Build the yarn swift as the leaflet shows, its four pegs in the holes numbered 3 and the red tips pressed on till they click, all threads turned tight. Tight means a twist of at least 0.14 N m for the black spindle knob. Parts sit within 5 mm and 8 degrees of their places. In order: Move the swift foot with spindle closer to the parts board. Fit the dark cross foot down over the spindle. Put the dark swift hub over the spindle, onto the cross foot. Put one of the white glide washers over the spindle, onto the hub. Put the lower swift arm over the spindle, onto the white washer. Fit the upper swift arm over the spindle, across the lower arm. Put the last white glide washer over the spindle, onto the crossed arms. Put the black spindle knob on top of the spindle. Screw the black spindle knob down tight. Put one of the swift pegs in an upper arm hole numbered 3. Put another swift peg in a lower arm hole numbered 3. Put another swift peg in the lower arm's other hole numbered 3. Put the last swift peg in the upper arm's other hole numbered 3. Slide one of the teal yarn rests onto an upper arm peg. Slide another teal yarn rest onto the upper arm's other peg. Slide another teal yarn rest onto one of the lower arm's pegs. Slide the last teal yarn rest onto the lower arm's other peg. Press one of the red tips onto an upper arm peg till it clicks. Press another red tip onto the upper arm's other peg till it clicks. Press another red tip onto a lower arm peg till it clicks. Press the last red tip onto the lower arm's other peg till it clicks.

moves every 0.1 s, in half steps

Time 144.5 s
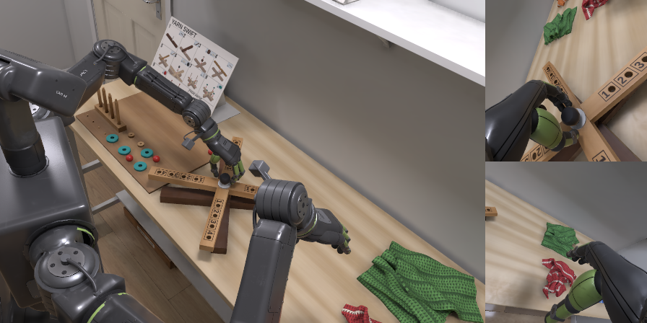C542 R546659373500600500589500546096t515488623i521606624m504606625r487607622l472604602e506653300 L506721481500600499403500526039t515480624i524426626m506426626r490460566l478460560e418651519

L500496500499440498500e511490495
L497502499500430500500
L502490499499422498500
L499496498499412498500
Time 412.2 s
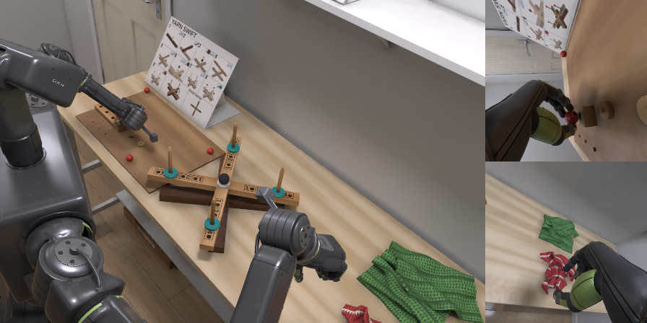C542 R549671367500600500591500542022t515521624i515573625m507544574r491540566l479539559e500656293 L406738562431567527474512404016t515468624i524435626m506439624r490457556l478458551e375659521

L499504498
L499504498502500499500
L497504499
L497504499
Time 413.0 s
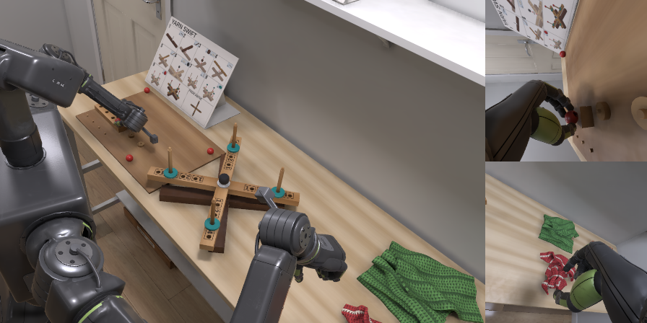C542 R549671367500600500591500542022t515521624i515573625m507544574r491540566l479539559e500656293 L406739562431567527474513404016t514468624i524436626m506438625r490457556l478458551e376659521

hold
hold
Lt501494499i499506499m500501500
Lt500498500i499502500
Lt500501500i500499500m500499500
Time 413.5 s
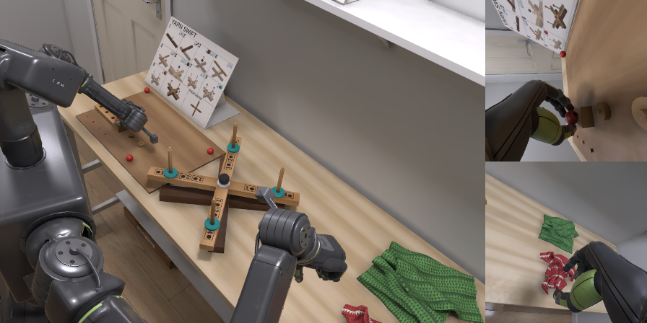C542 R549671367500600500591500542022t515521624i515573625m507544574r491540566l479539559e500656293 L406739562431567528474513404018t514469625i524435626m507438625r490457556l478458551e376659521

Lt500503500i500497500m500497500
Lt500504500i500495500m500495500
hold
Lt501503500i500499500r500502502l500501502
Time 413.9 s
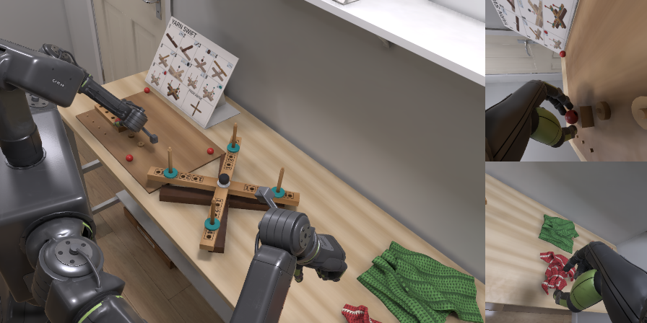C542 R549671367500600500591500542022t515521624i515573625m507544574r491540566l479539559e500656293 L406739562431567527474513404025t514473625i524431626m507434625r490457556l478458551e376659521

Li500501499m500499500r500502504l500501503
Lm500499500r500502507l501502505
Ll501501503
Lt500504500i500496500m500495500l501502504
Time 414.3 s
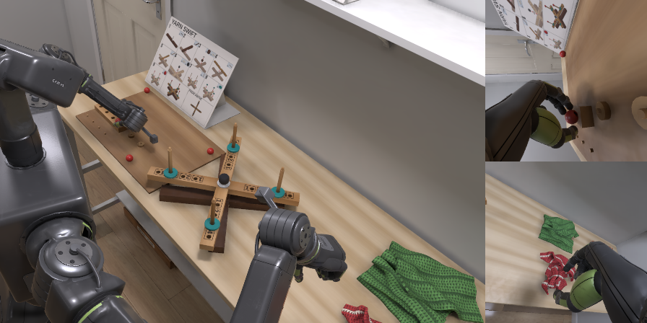C542 R549671367500600500591500542022t515521624i515573625m507544574r491540566l479539559e500656293 L406739562431567527474513404027t515474625i524432625m507432625r490459563l478460556e376659521

Lr500500502
Lr500500502l501501503
Lr500500502l500500502
hold
hold
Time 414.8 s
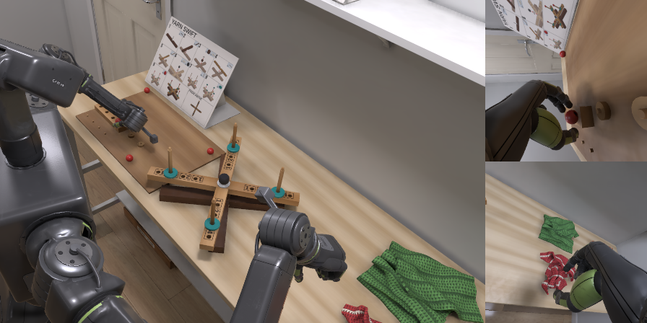C542 R549671367500600500591500542022t515521624i515573625m507544574r491540566l479539559e500656293 L406739562431567527474513404035t515478625i524428625m507428625r490459565l478461559e376659521

L497496499497498495500t500501500
L497496499496498486500
L496494502495498480500
L495494503494496478500
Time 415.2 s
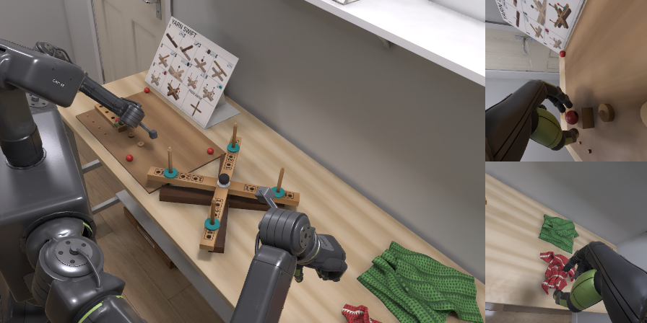C542 R549671367500600500591500542022t515521624i515573625m507544574r491540566l479539559e500656293 L406739562438575524477512403036t514478625i524428625m507428625r490459566l478461559e372658521

L494494501493496475500
L496492500491496471500
L494492501490496469500
L495494503490494469500
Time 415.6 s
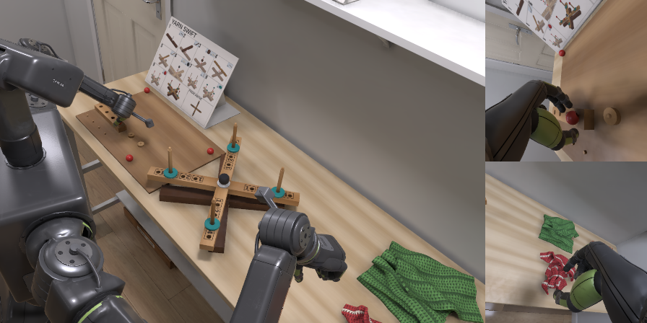C542 R549671367500600500591500542022t515521624i515573625m507544574r491540566l479539559e500656293 L406738562455588517483510402036t514479625i524428625m507428625r490459566l478461559e364654518

L493496503489494467500
L492496502489496467500
L492496502491496467500
L494496501492496468500
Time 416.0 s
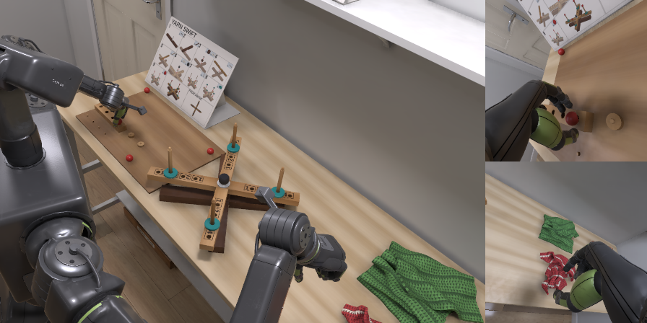C542 R549671367500600500591500542022t515521624i515573625m507544574r491540566l479539559e500656293 L406739563477597509489506401036t514479625i524428625m507428625r490459566l478461559e355651514

L494498501490494469500
L494498501491494471500
L494498501492496473500
L496500500493498475500
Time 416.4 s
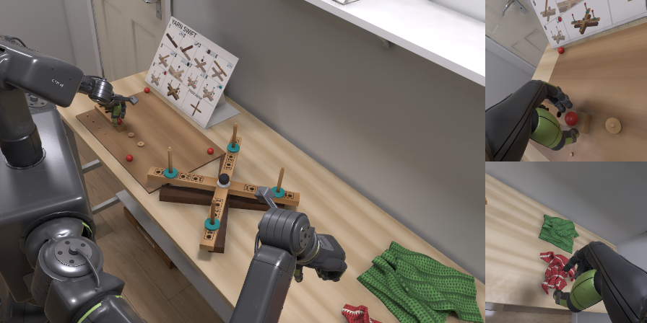C542 R549671367500600500591500542022t515521624i515573625m507544574r491540566l479539559e500656293 L406739563498600501493501400036t514479625i524428625m507428625r490459566l478461559e348648510

L496500500493498479500
L496498500495498485500
L497498499498498492500
hold
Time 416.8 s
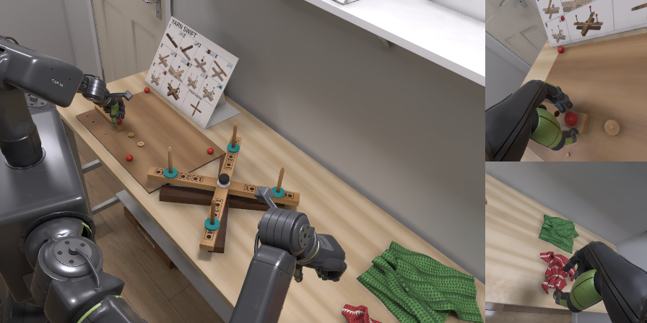C542 R549671367500600500591500542022t515521624i515573625m507544574r491540566l479539559e500656293 L406739563507600499495499400036t514479625i524428625m507428625r490459566l478461559e346647509

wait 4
L499500498
hold
hold
hold
Lt501499500i500501500m500501500
hold
Lt500494500i500505500m500505500
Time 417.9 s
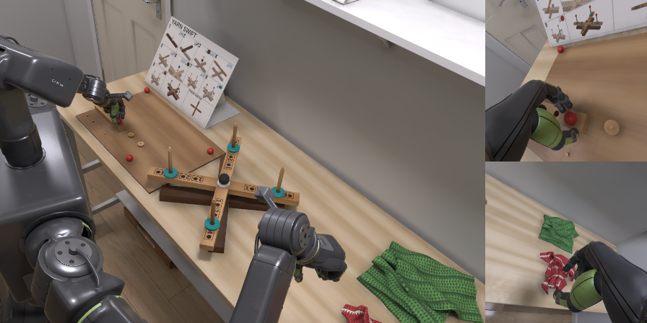C542 R549671367500600500591500542022t515521624i515573625m507544574r491540566l479539559e500656293 L406739563507600499495499400034t515478625i524429625m507429625r490459566l478461559e346648509

Li500505500
Lt500495500i500505500m500505500
Lt500495500i500506500m500505500
Lt500495500i500505500m500505500
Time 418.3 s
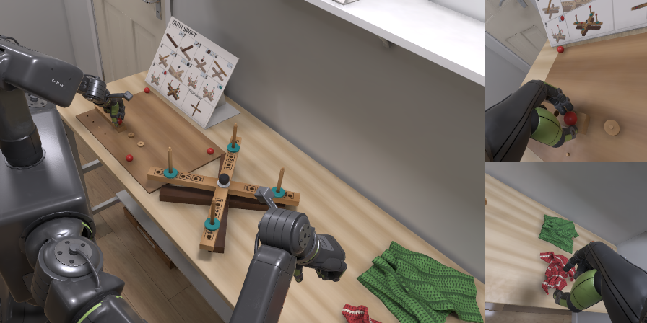C542 R549671367500600500591500542022t515521624i515573625m507544574r491540566l479539559e500656293 L406739563507600499495499400023t515472625i524435626m507434625r490459566l478461559e346648509

Lt500500499i500506500m500505500
Li499501499m500502500
Lt501494498i499503499
Lt501487498i499503499m499501499r500500497l501499498
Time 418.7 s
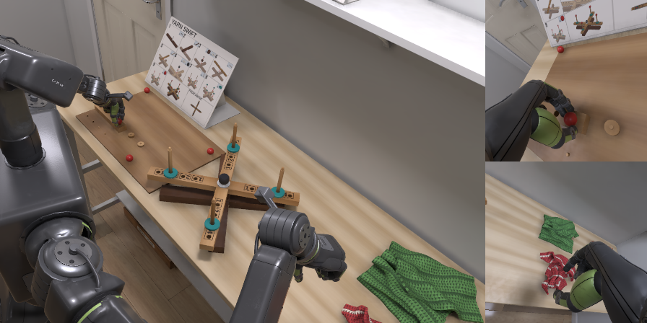C542 R549671367500600500591500542022t515521624i515573625m507544574r491540566l479539559e500656293 L406739563507600499495499400021t515473624i524437625m507437625r490459566l478461559e346648509

Lm499502499
Lt501490498i499505498m500503498l501499497
Lt501492498i499506498r500500497l501500498
Li499507498l500500498
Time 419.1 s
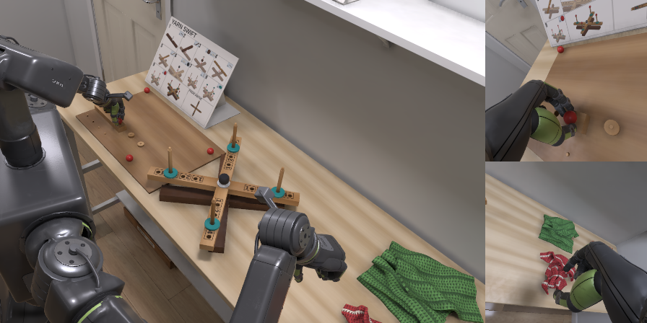C542 R549671367500600500591500542022t515521624i515573625m507544574r491540566l479539559e500656293 L406739563507600499495499400018t515470624i524436625m506437625r490459562l479460556e346648509

Lr500500497l500500498
hold
L499492498i499506499r500499497l500499498
L499484498
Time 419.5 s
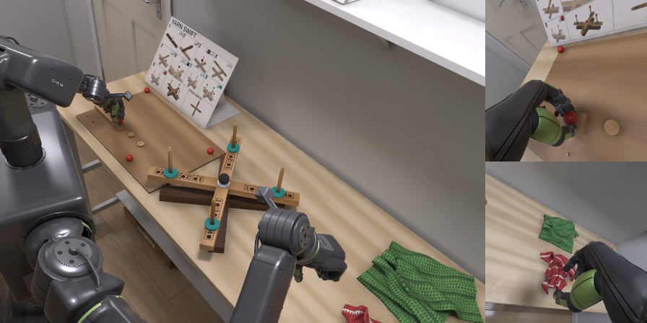C542 R549671367500600500591500542022t515521624i515573625m507544574r491540566l479539559e500656293 L406739563507600499495499400018t515470624i524436626m507437625r490459559l479460554e346647508

L504476500
L512468501r500499498l500499498
L519470502501502506500
L521482501506506517500
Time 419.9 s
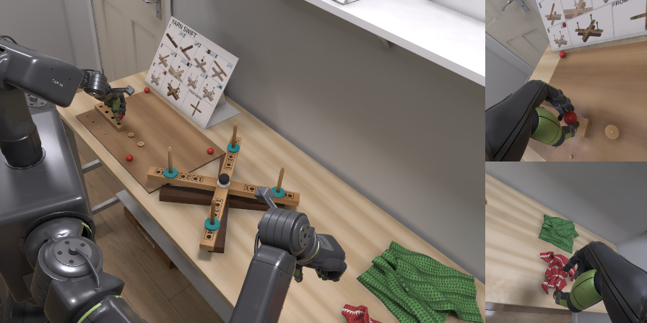C542 R549671367500600500591500542022t515521624i515573625m507544574r491540566l479539559e500656293 L407734563507600499494499400018t515470624i524437626m507437625r490458557l478459552e345647508

L526492499510508526500
L529498500510508531500
L534502502511510533500
L537506503511510533500
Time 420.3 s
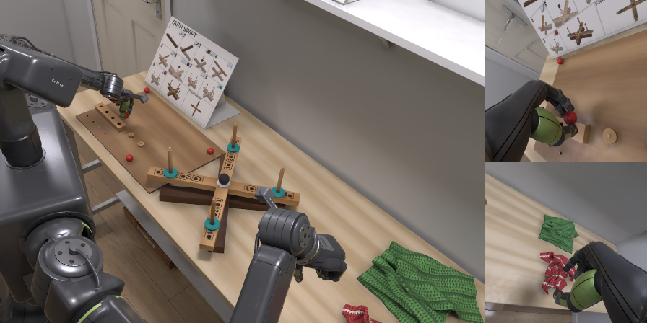C542 R549671367500600500591500542022t515521624i515573625m507544574r491540566l479539559e500656293 L413733564484599506487504401018t515470624i524437626m507437625r490458557l478458552e354650514

L538508500511510533500
L538506500511510533500
L536506501512508532500
L536506501512508532500
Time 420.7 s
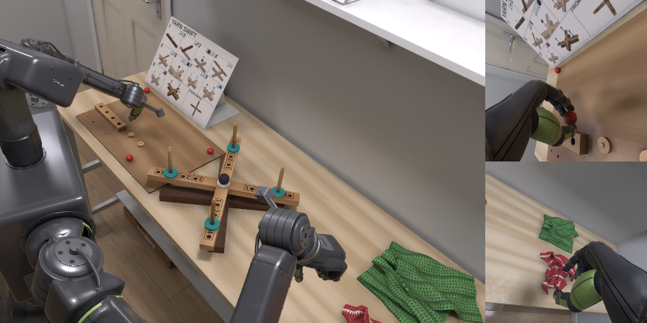C542 R549671367500600500591500542022t515521624i515573625m507544574r491540566l479539559e500656293 L420735565462591516478508403018t515470624i524437626m507437625r490458557l478458552e368655520

L535508499510510531500
L530508499510510531500e568516513
L524508500512510530500
L524510500510508526500
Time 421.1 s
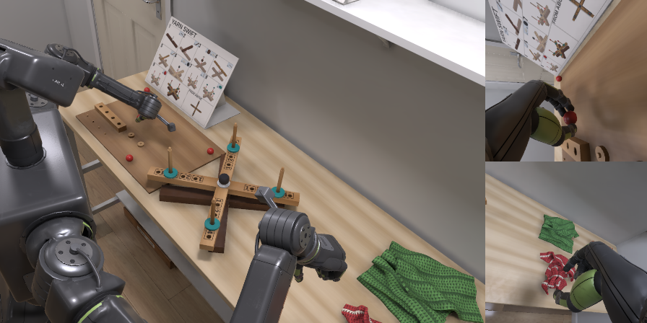C542 R549671367500600500591500542022t515521624i515573625m507544574r491540566l479539559e500656293 L426736566443578527469510405018t515470624i524437626m507437625r490458557l478458552e382659522

L519518498507506519500
L515526500
L507526501
L503520501
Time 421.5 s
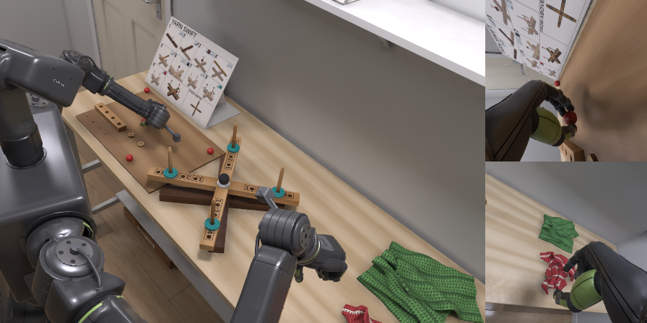C542 R549671367500600500591500542022t515521624i515573625m507544574r491540566l479539559e500656293 L429741567437572530466509407018t515470624i524437626m507437625r490458557l478458552e390663522

L500510500
L499502498
hold
hold
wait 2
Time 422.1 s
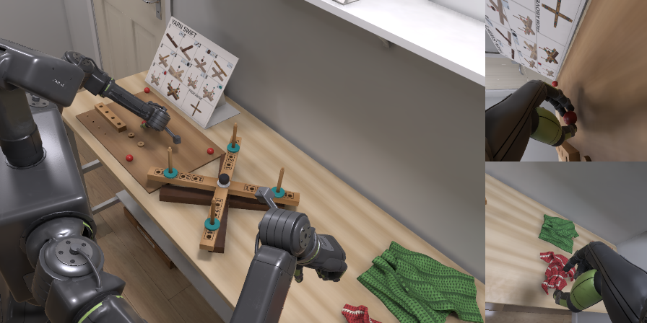C542 R549671367500600500591500542022t515521624i515573625m507544574r491540566l479539559e500656293 L430743567438572530466510407018t515470624i524437626m507437625r490458557l478458552e390664522

hold
L496496500
hold
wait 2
L500500500
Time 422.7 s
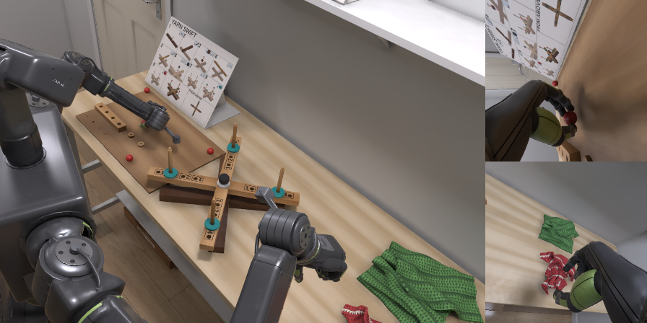C542 R549671367500600500591500542022t515521624i515573625m507544574r491540566l479539559e500656293 L429743567438572530466510407018t515470624i524437626m507437625r490458557l478458552e390664522

L500502500
L499504498
L499506498
L497506499
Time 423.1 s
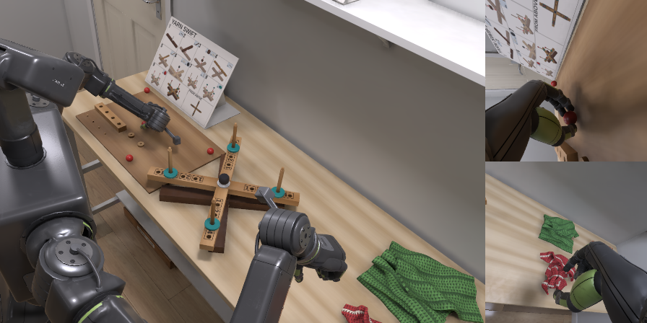C542 R549671367500600500591500542022t515521624i515573625m507544574r491540566l479539559e500656293 L429744567438572530466510407018t515470624i524437626m507437625r490458557l478458552e391665522

L497504499
L499504498
L499498498
hold
